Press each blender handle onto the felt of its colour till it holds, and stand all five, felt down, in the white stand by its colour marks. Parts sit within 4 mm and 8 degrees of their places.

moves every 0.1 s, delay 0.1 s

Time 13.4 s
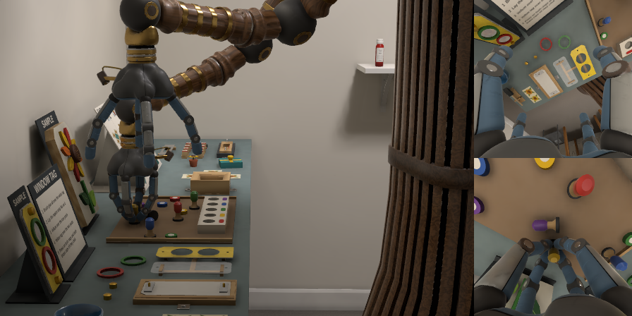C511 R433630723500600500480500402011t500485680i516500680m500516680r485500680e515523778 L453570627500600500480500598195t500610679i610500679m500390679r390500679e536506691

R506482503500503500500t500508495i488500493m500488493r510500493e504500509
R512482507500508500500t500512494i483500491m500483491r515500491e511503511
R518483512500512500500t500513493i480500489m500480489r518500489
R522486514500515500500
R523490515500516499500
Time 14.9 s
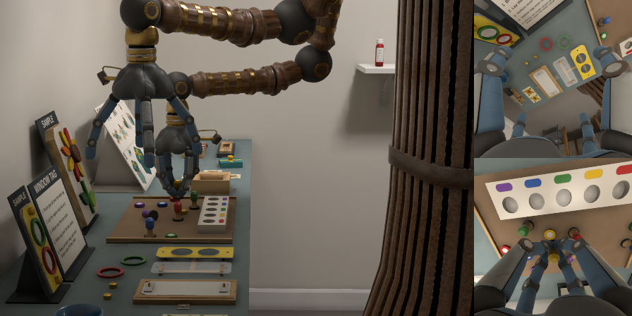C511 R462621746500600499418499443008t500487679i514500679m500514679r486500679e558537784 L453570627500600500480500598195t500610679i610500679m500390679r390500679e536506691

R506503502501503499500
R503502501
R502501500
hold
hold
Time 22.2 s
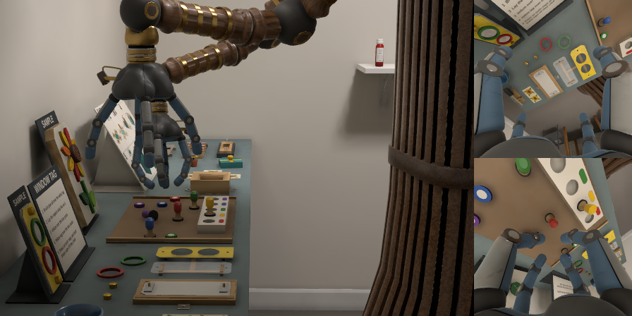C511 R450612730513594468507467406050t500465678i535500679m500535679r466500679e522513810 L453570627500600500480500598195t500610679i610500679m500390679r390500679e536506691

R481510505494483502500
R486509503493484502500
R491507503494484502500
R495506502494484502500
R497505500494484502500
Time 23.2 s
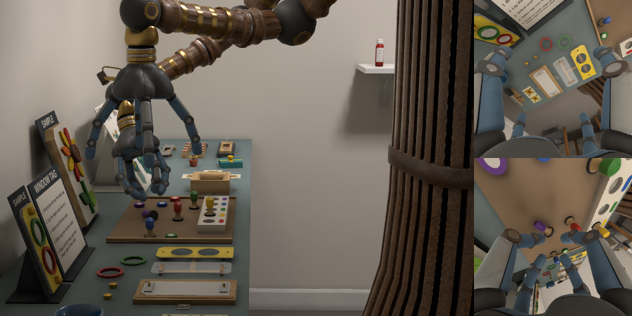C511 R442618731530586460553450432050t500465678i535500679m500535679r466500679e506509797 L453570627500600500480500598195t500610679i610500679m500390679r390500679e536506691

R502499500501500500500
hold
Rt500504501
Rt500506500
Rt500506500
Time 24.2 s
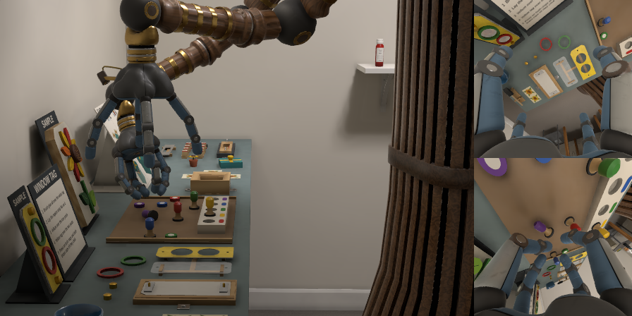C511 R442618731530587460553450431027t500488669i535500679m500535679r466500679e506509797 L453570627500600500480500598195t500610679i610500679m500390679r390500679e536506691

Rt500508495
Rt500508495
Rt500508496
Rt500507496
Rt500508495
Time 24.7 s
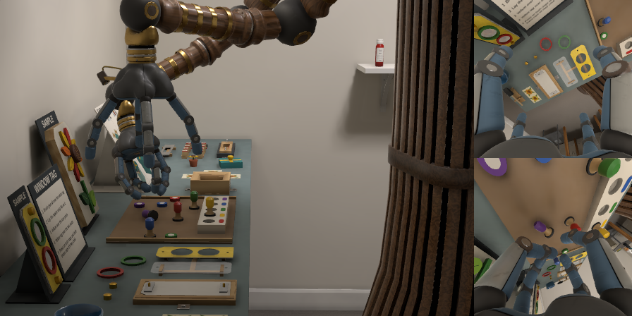C511 R442618731530587460553450431014t500502662i535500679m500535679r466500679e506509797 L453570627500600500480500598195t500610679i610500679m500390679r390500679e536506691

Rt500510489m500497500
Rt500509492
Rt500509492m500493497
Rt500508492m500493497
Rt500508492m500493497
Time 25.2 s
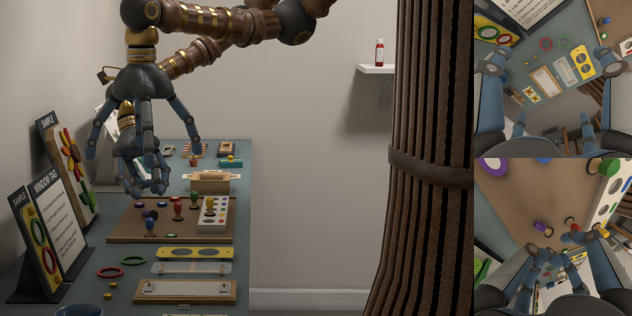C511 R442618731530587460553450431000t500516649i535500679m500528677r466500679e506509797 L453570627500600500480500598195t500610679i610500679m500390679r390500679e536506691

Rt500508492m500493497
Rt500507491m500493496
Rt500507491m500493496
Rt500507491m500493496
Rt500506490m500493496
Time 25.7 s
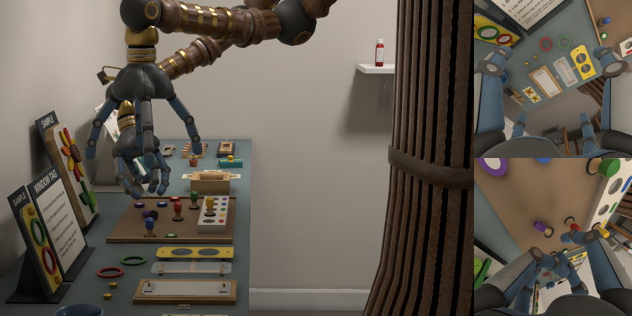C511 R442618731530587460553450431000t500528635i535500679m500518671r466500679e506509797 L453570627500600500480500598195t500610679i610500679m500390679r390500679e536506691

Rt500506491m500493496
Rt500504493m500493496
Rt500502495m500494496
R502499499m500494495
R502503499t500501497m500494496
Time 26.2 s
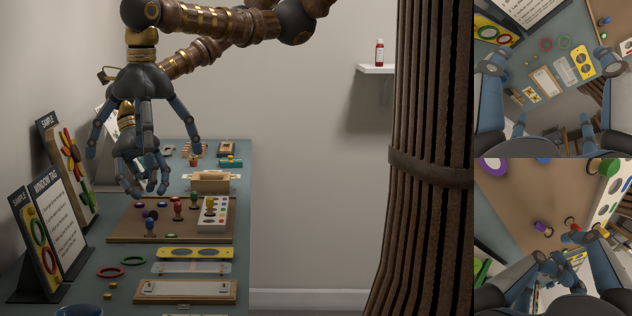C511 R442618731530587460553450431000t500534624i535500679m500510666r466500679e506509797 L453570627500600500480500598195t500610679i610500679m500390679r390500679e536506691

R502508500m500494495
R502514500m500494495
R502518500t500500498m500494495
R502520500m500494495
R502520500m500494495
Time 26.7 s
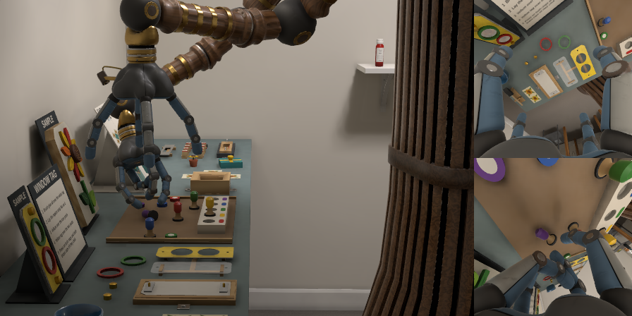C511 R442627732531586460553450431000t500533622i535500679m500504660r466500679e505511791 L453570627500600500480500598195t500610679i610500679m500390679r390500679e536506691

R502516500501500500500t500500497m500494495
R502510500t500500498m500494495
R501505500t500501499m500495495
R502503500t500501501m500495496
Rt500501502
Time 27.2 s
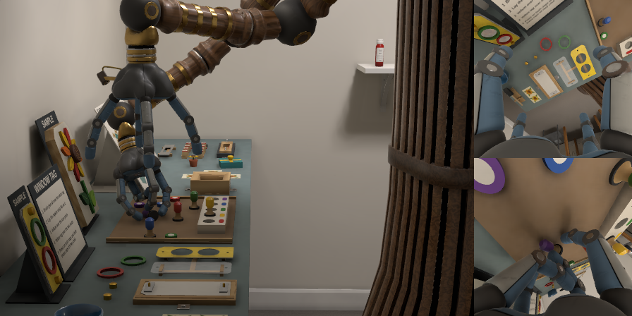C511 R443633732531587461553450431000t500533620i535500679m500500656r466500679e503512785 L453570627500600500480500598195t500610679i610500679m500390679r390500679e536506691

Rt500501501
Rt500500498
hold
Ri497500500r503500500
Rm500497498
Rt500500501i497500500m500497498r503500500
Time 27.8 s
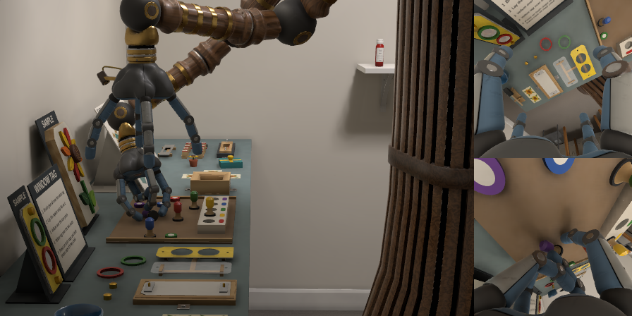C511 R443633732531587461553450431000t500533618i534500679m500498654r466500679e503512785 L453570627500600500480500598195t500610679i610500679m500390679r390500679e536506691

Rt500501502i497500500r503500500
Rt500501503i497500501m500497498r503500501
Ri497500500r503500500
Ri497500500r503500500
Rt500500499i497500500m500496497r503500500
Rt500499499i497500500r503500500
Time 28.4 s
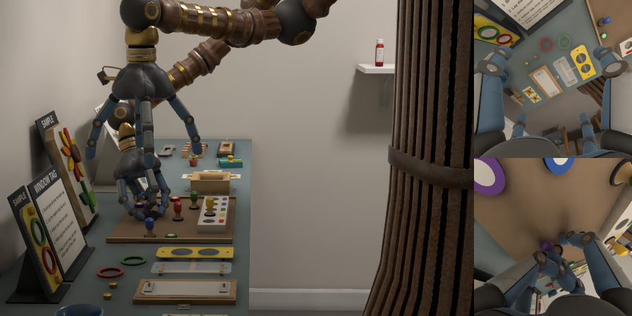C511 R443633732531587461553450431000t500533618i528500679m500497654r473500679e503512785 L453570627500600500480500598195t500610679i610500679m500390679r390500679e536506691

Ri497500500r503500500
Ri497500500r503500500
Rt500501501i497500500r503500500
Rt500501502i497500500r503500500
Rt500502504i493500500r507500500
Ri493500500r507500500
Ri493501499r507500499
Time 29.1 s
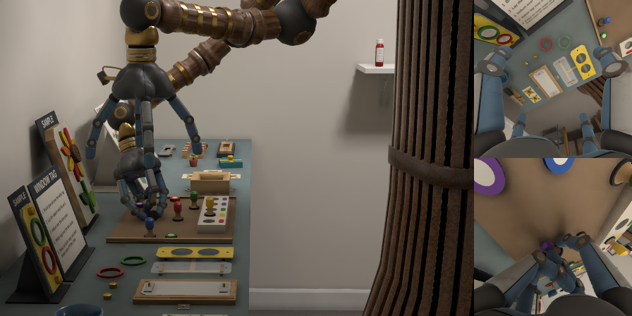C511 R443633732531587461553450431000t500535618i520500680m500497654r481500680e503512785 L453570627500600500480500598195t500610679i610500679m500390679r390500679e536506691

Rt500500504i493501499r507500499
Rt500500502i493500499r507500499
Ri493500499r507500499
Ri493499499r507500499
R502498499t500500503i493499499r507499499
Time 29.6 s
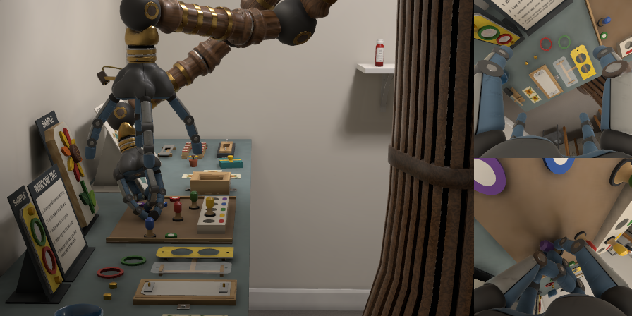C511 R442633732531587461553450431000t500534618i515500681m500498654r486500681e503512785 L453570627500600500480500598195t500610679i610500679m500390679r390500679e536506691

R502496499t500500504i491499498r509499497e495496498
R502494498i488499495r514499494e496496501
R502489499i486499492r514500492e499497505
R502484499e501497509
R502479500e501496511
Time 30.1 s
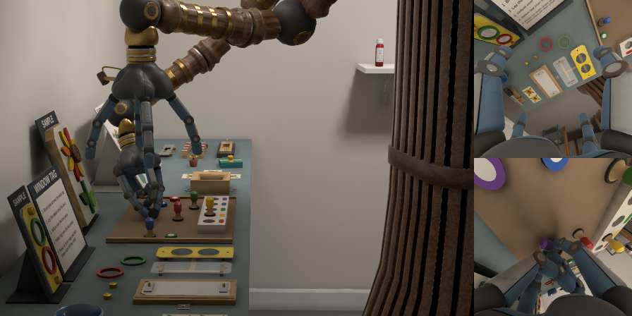C511 R442629732530587461553450431000t500534618i514499682m500498654r486499682e504511790 L453570627500600500480500598195t500610679i610500679m500390679r390500679e536506691

R502478500501500500500t500500502i495502497r504501497e501495513
R501484500506501504500i494503496r505502497
R501492500512500508500i493503496r506503496
R502495500514500509500t500500503i490502494r510502494
R502495501514500509500t500500504i487500493r513500493
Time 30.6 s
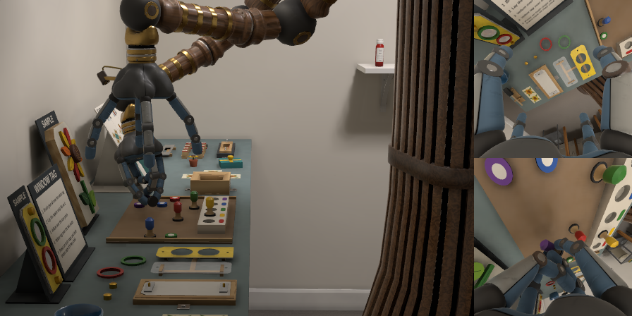C511 R442622733521594474556467424000t500534618i514502681m500497654r485502681e507509800 L453570627500600500480500598195t500610679i610500679m500390679r390500679e536506691

R501495502514500510500i484498491r516498491
R501495503514500510500
R501495503514500510500e493492502
R500496504515500510500i495499498r506500498
R499500505515500510500t500500502i491499496r510500496
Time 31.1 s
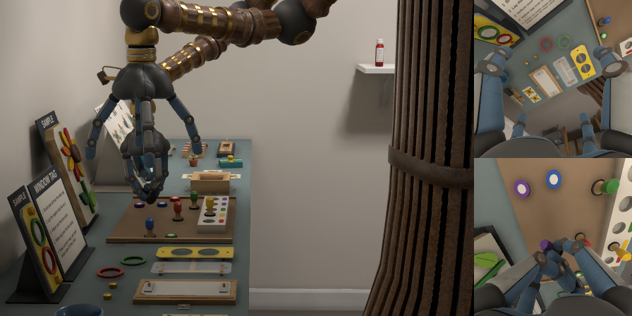C511 R441620736501600500560499420000t500534618i514500681m500498654r485500681e506505804 L453570627500600500480500598195t500610679i610500679m500390679r390500679e536506691

R500504504514500510500i487499494r513500494
R501505503515501510500i484499491r515500492
R502504501515501510500t500500503r516500491
R502504500515500510500t500500504
R502504500515500510500
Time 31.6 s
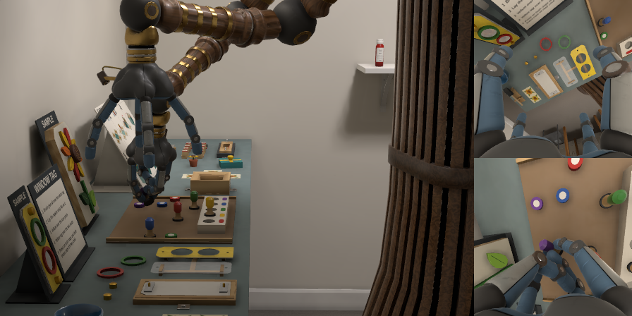C511 R440623739482595526556532424000t500535618i514499681m500497654r486500681e503507797 L453570627500600500480500598195t500610679i610500679m500390679r390500679e536506691

R502504500515500510500
R502503500515500510500
R503502499515500510500
R503502499515500510500
R503503498515500510500
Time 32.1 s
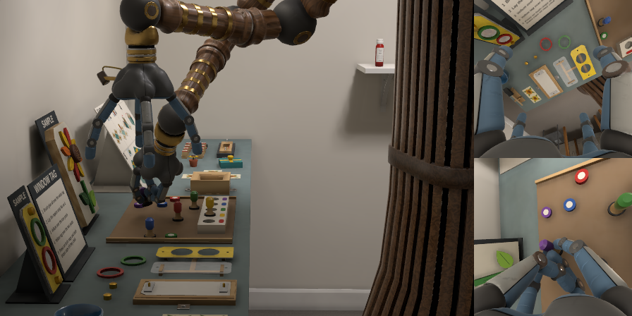C511 R440624740465579550546561436000t500535618i514499681m500497654r486500681e501510783 L453570627500600500480500598195t500610679i610500679m500390679r390500679e536506691

R503502498514501509500
R502500498509501506500
R502500499
hold
hold
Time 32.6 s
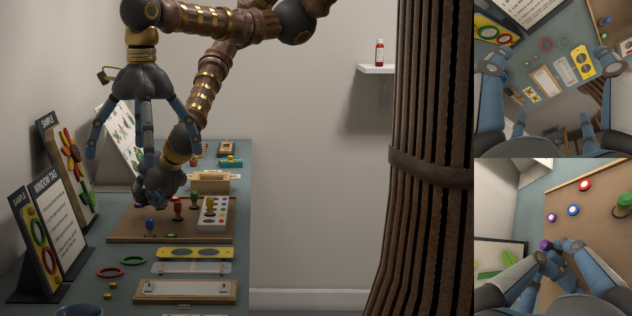C511 R440625740458568560539573445000t500535618i514499681m500497654r486500681e501513773 L453570627500600500480500598195t500610679i610500679m500390679r390500679e536506691

R501502499
R501505499
R502509499
R502512500499500500500
R502511499
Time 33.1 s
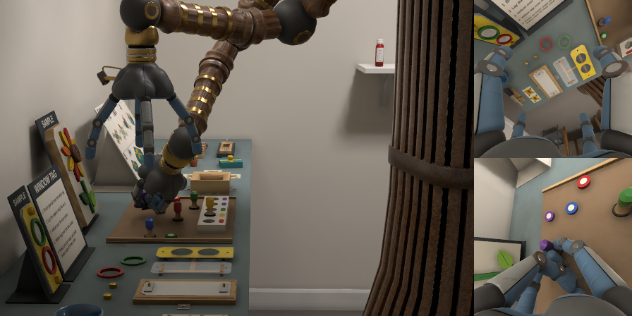C511 R440629740458568560540573444000t500535618i514499681m500497654r486500681e502515771 L453570627500600500480500598195t500610679i610500679m500390679r390500679e536506691

R501508500
R501504499499499499500
R501501500
hold
hold
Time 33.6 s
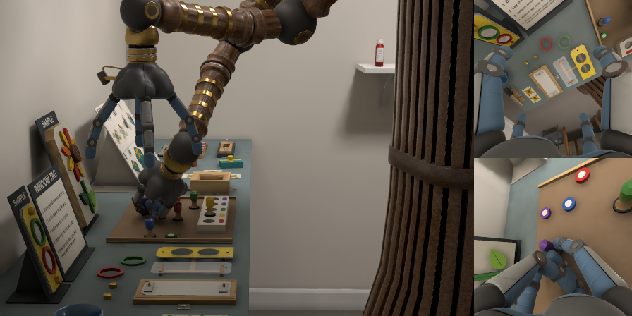C511 R440632739458569559541572444000t500535618i514498681m500497654r486498681e503515770 L454570627500600500480500598195t500610679i610500679m500390679r390500679e536506691

R500500500
hold
Rt500499502i507500501r493500501
R501500500
Rt500500503i507501501r493500501
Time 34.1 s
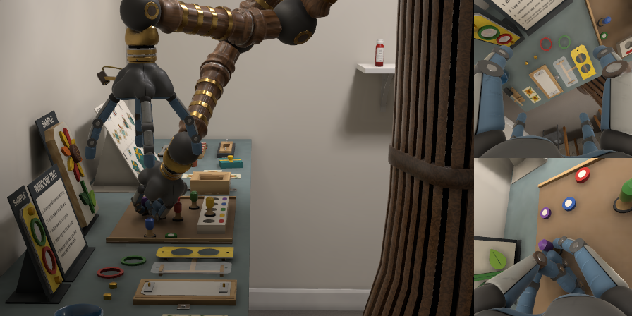C511 R440632739459569559541572444000t500534618i518498681m500497654r483498681e503515770 L453570627500600500480500598195t500610679i610500679m500390679r390500679e536506691

Ri507501501r493500501
Rt500500504i507501500r493501500
Rt500500504i507501500r493501500
Ri507501500r493501500
Ri507501500r493501500
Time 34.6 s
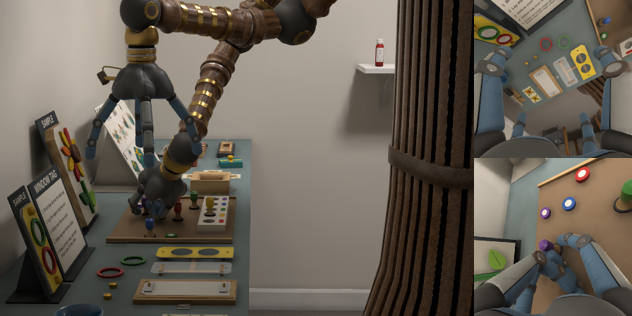C511 R440632740459570559541572444000t500534618i528499681m500497654r473499682e503515770 L453570627500600500480500598195t500610679i610500679m500390679r390500679e536506691

Rt500500502i507501499r493501499
Ri507500499r493501499
Ri504500498
Rt500500503i501500498r499500498
Rt500500504
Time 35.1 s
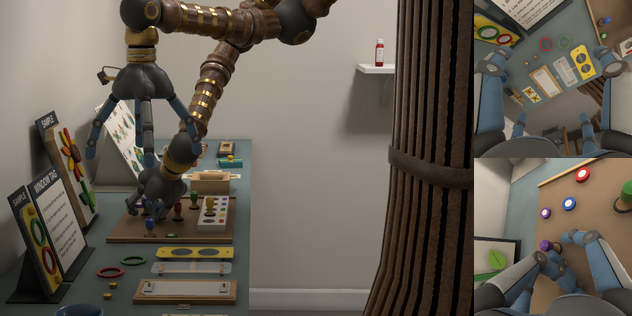C511 R440632740459570559541572444000t500534618i535500679m500497654r465500680e503515770 L453570627500600500480500598195t500610679i610500679m500390679r390500679e536506691

hold
R502497498
R504493496499500499500
R505488494498500498500e494494507
R506483492497500498500t500500502
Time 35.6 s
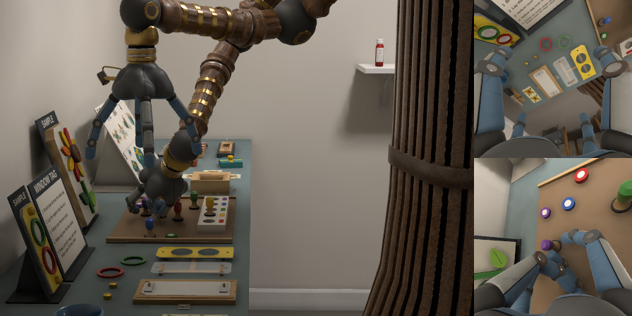C511 R441630738459571558542571443000t500534618i535500679m500497654r466500679e503515771 L453570627500600500480500598195t500610679i610500679m500390679r390500679e536506691

R506477492497501499500
R504471494498501499500
R503470496498500498500t500500503
R503473496498500498500t500500504
R502478497498500498500
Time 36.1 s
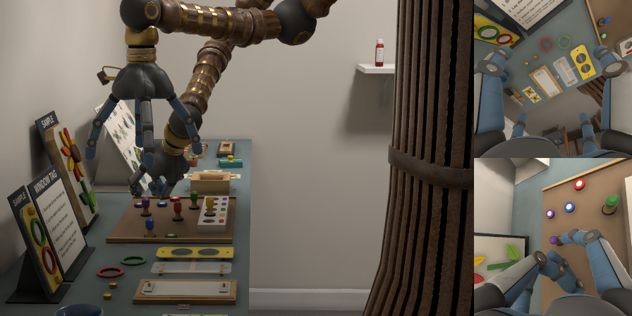C511 R443615735462575554544566439000t500535618i535500679m500497654r466500679e499509782 L453570627500600500480500598195t500610679i610500679m500390679r390500679e536506691

R502484498498500498500
R501489499498501499500
R501494499498501499500
R501497499499500499500t500500502
hold
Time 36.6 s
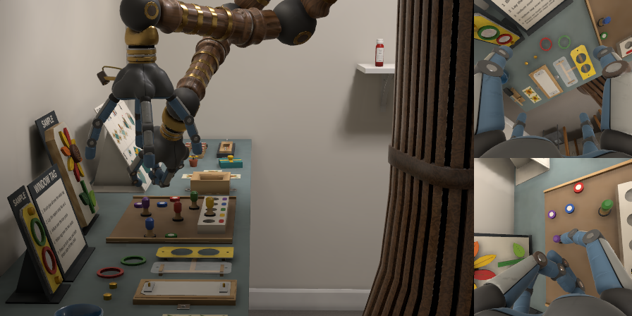C511 R443611735464578551546562436000t500534618i535500679m500497654r466500679e499507786 L453570627500600500480500598195t500610679i610500679m500390679r390500679e536506691

hold
R501499499499501500500t500498508i497500500m500500502r503500500
R500500500496506500500t500465547i494500500m500528522r506500500
R499501502494512501500t500436559i498500500m500532521r501500500
R499501503493515501500t500441550m500527516
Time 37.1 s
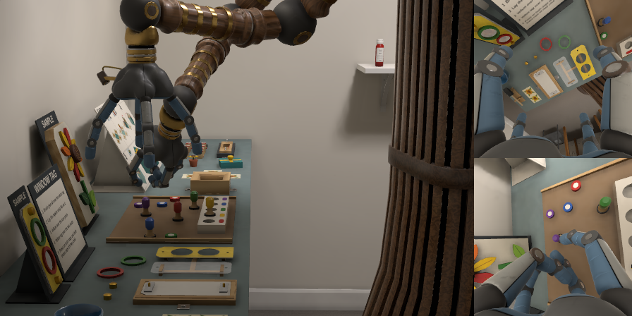C511 R443611735469581550539559429000t500504659i531500679m500520673r469500679e500509787 L453570627500600500480500598195t500610679i610500679m500390679r390500679e536506691

R499501502492515501500t500469518i502500500m500513506
R499501502492515501500t500488504
R499500503493515501500t500494502
R499501502493514501500t500496501
R499501502492514502500t500498501e505504501
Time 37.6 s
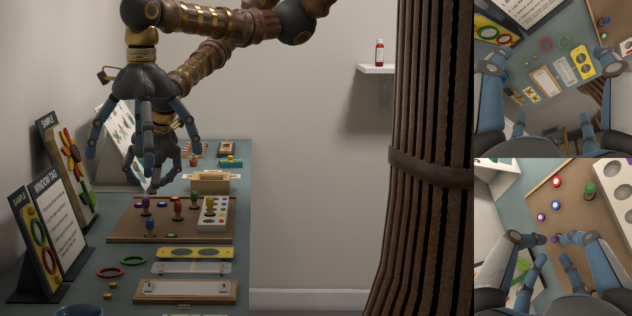C511 R442612736482588544516547413045t500468679i533500679m500532679r467500679e505513788 L453570627500600500480500598195t500610679i610500679m500390679r390500679e536506691

R498501503492515502500
R499501503492515501500
R500501503493514501500
R499500503493514501500
R499501502492515501500
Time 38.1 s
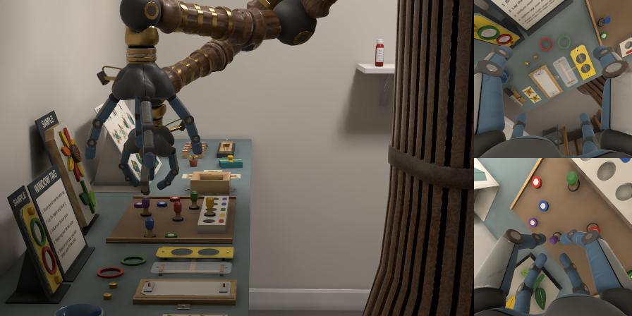C511 R441614738492593535489534407046t500467679i533500679m500532679r467500679e510515790 L453570627500600500480500598195t500610679i610500679m500390679r390500679e536506691

R499502503492515502500
R499501503493514502500
R499501503493514501500
R499500502492515501500
R500500501492515501500
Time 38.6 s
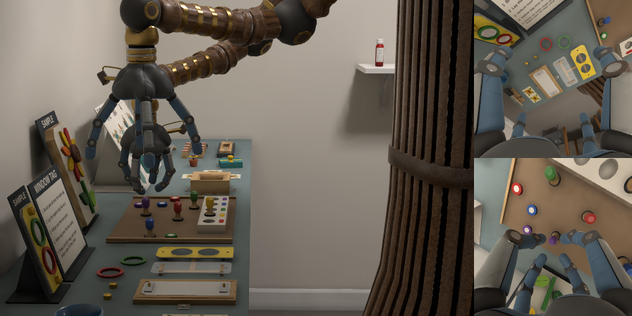C511 R440615739498598522462519410046t500467679i533500679m500532679r467500679e517519791 L453570627500600500480500598195t500610679i610500679m500390679r390500679e536506691

R501499501493514501500
R501499501493514501500
R501500501492515502500e509505501
R501500501492515502500
R501499501493514501500
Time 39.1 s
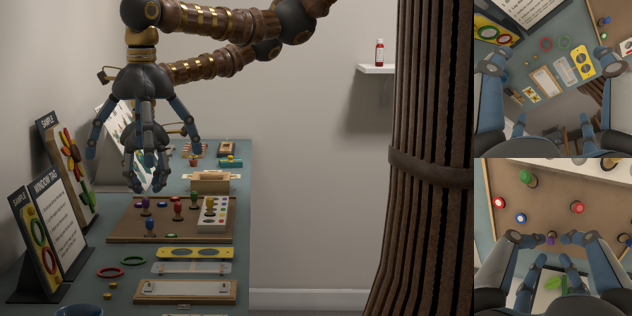C511 R440615739501600507437506422046t500467679i533500679m500532679r467500679e524523792 L453570627500600500480500598195t500610679i610500679m500390679r390500679e536506691

R501499501493513501500
R501500500496508501500
hold
R501499499500500500500
hold
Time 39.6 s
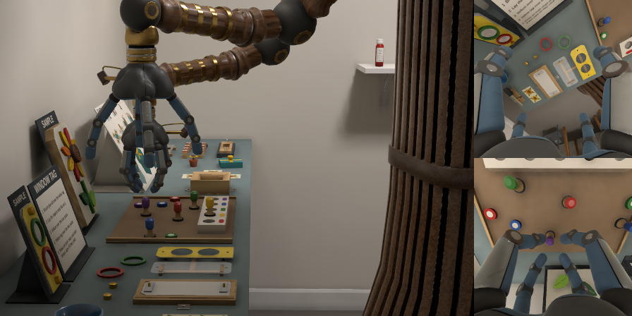C511 R440616740501600500428501431046t500467679i533500679m500532679r467500679e528525792 L453570627500600500480500598195t500610679i610500679m500390679r390500679e536506691

R501500500t500503500i498500500m500497500r502500500
R500506502t500505500i495500500m500495500r505500500
R499513505500501501500m500496500
R500519505t500504498i495500498m500495498r504500498
R500522502t500501500i498500500m500499500r501500500
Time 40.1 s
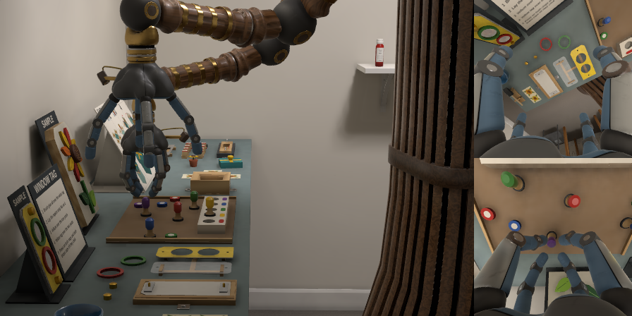C511 R439621741500600500427500431036t500472679i528500678m500528678r472500678e527525791 L453570627500600500480500598195t500610679i610500679m500390679r390500679e536506691

R500522500
R501520500
R502514499
R502507499
R501502500
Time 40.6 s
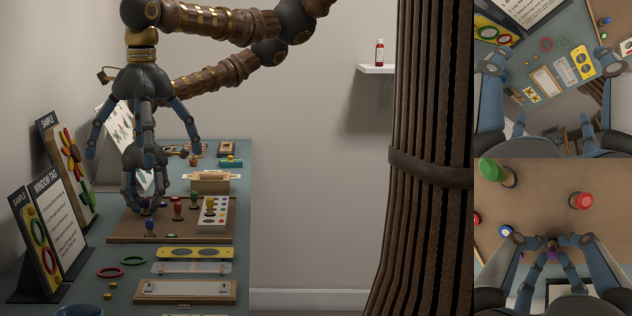C511 R439631741500600500427500431036t500472679i527500679m500528679r472500679e526526788 L453570627500600500480500598195t500610679i610500679m500390679r390500679e536506691

hold
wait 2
Rt500505500i495500500m500495500r505500500
R502499499
Rt500506500i495500500m500495500r505500500
Rt500506500i495500500m500495500r505500500
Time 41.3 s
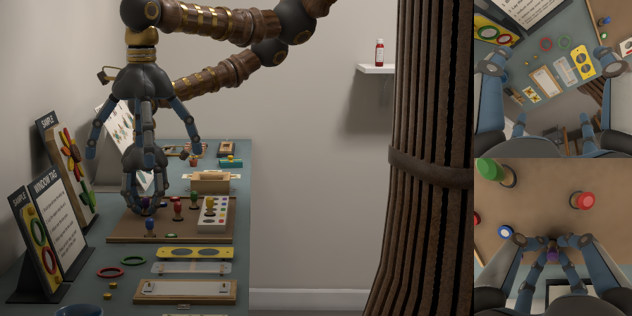C511 R439631742500600500427500431029t500476679i524500679m500525679r475500679e526526788 L453570627500600500480500598195t500610679i610500679m500390679r390500679e536506691

Rt500506500i495500500m500495500r505500500
Rt500506500i494500500m500494500r505500500
Rt500506500i494500500m500494500r506500500
Rt500506500i494500500m500494500r506500500
Rt500501499i494500499m500498499r506500499
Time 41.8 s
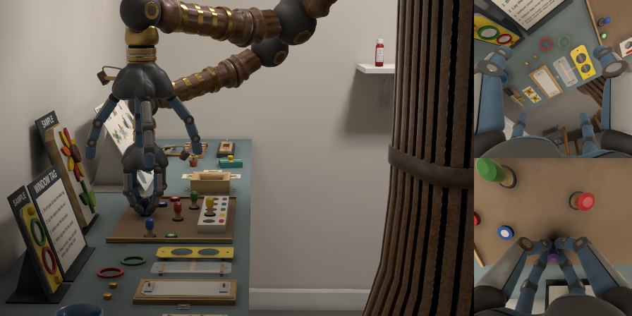C511 R439631742500600500427500431012t500485680i516500679m500517680r483500680e526526788 L453570627500600500480500598195t500610679i610500679m500390679r390500679e536506691

Rt500503499i498500499m500496498r502500499
Rt500507496i492500495m500490494r508500495
Rt500512494i486500491m500483491r515500491
Rt500514492i482500489m500479488r519500489
hold
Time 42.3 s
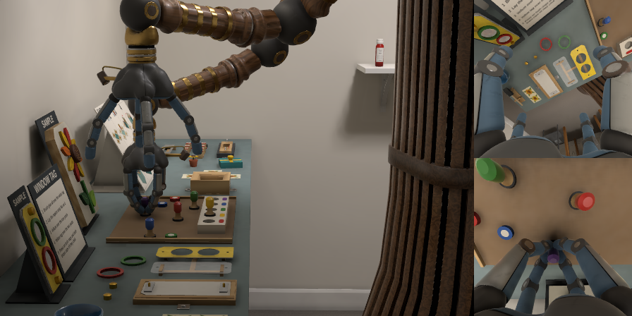C511 R439631742500600500427500431009t500487679i513500679m500516679r485500679e526526788 L453570627500600500480500598195t500610679i610500679m500390679r390500679e536506691

hold
R501500500
hold
hold
R501499499
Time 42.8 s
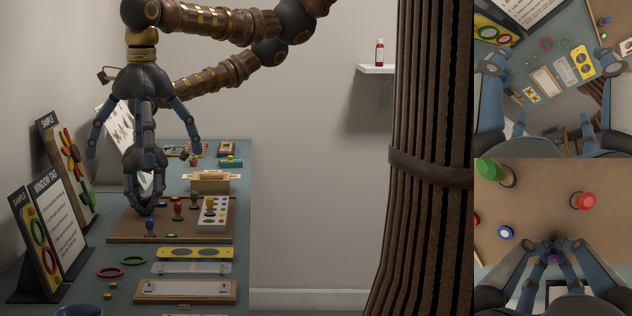C511 R439632742500600500427500431008t500488679i513500678m500515679r485500679e526526788 L453570627500600500480500598195t500610679i610500679m500390679r390500679e536506691

R501500499
R502497499
R502491500e497497505
R500483504
R498476510
R496475520
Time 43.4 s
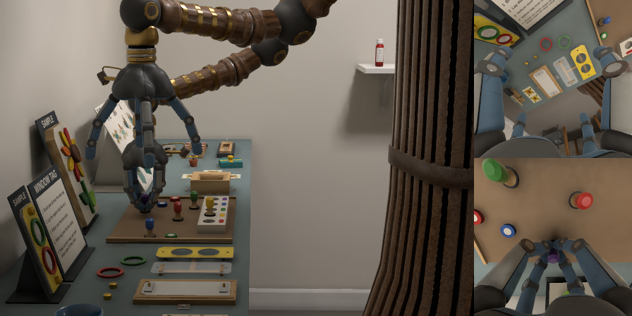C511 R438628742500600500428500431008t500488679i513500678m500515679r485500679e526526790 L453570627500600500480500598195t500610679i610500679m500390679r390500679e536506691

R492480532
R490487537
R491495535
R493502527
R495505519500500500500e491493506
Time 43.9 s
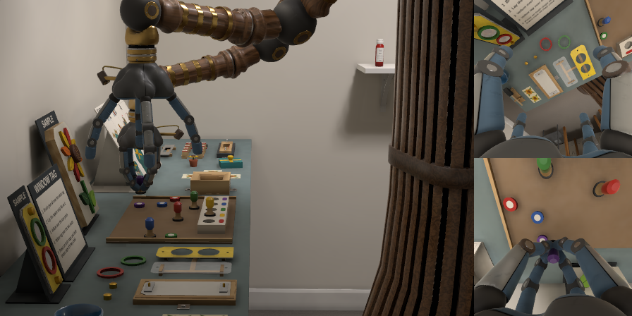C511 R433620758500600500427500431008t500488679i513500678m500515679r485500679e527523797 L453570627500600500480500598195t500610679i610500679m500390679r390500679e536506691

R498504511
R500503505
R501502500
hold
hold
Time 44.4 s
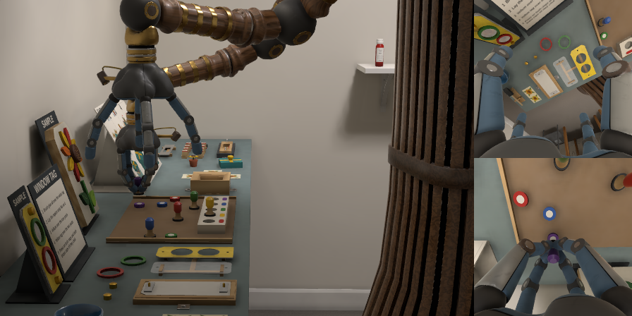C511 R431622764500600500428500431008t500488679i513500678m500515679r485500679e525521799 L453570627500600500480500598195t500610679i610500679m500390679r390500679e536506691

hold
R502505500500500501500
R503511500
R503513499500500501500i483501490m499481489
R502511499
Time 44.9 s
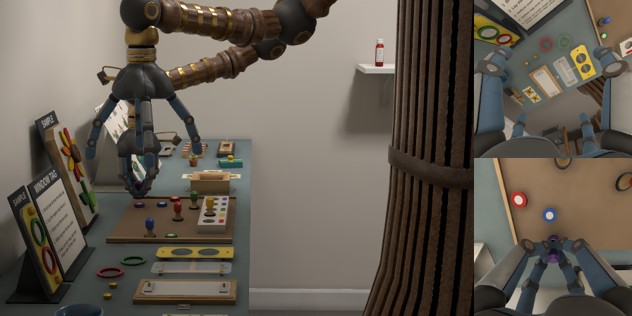C511 R432627764499600500428499431008t500488679i513500678m500515679r485500679e526522798 L453570627500600500480500598195t500610679i610500679m500390679r390500679e536506691

R502509500500500501500
R501507499
R501505499
R501506499
hold
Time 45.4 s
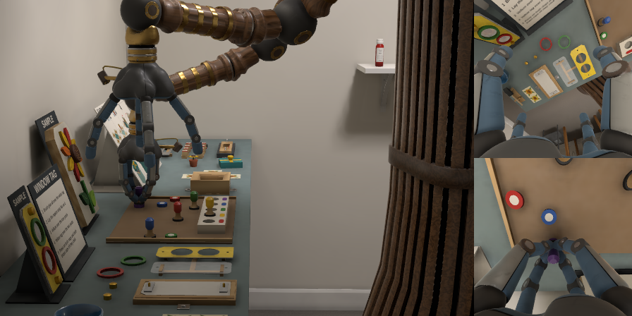C511 R432630765498600500428498431008t500488679i513500678m500515679r485500679e526522797 L454570627500600500480500598195t500610679i610500679m500390679r390500679e536506691

hold
R502499499
R503491499
R506479499
R512469499e513500512
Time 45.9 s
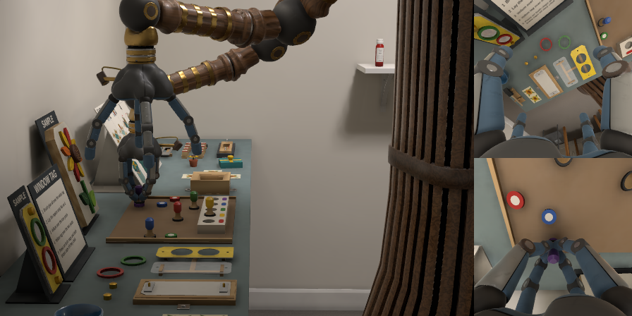C511 R432627764498600500428498431008t500488679i513500678m500515679r485500679e526523797 L453570627500600500480500598195t500610679i610500679m500390679r390500679e536506691

R526468499500499500500e524504513
R538471498500498500500e534507513
R544478497500498500500e533501520
R547485498500497499500e532498521
R549492498500497498500e535501516
